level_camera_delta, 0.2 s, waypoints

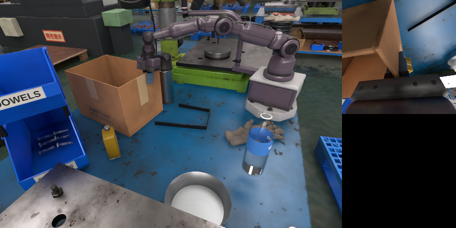R -123 383 820, -11 98 -16, 82 0 -57, 4. Camera 591, -3 57 82, 100 6 0

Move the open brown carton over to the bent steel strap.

R500483500500500500496
